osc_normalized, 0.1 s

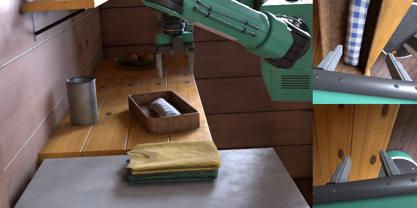R 553 -422 919, 9 2 -100, -81 -58 -9, 60. L 414 151 949, 0 0 -100, -86 -51 0, 90. Base. Camera -13 1717 1261, 29 -92 -25, -96 -29 -6

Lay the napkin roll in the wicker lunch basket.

done
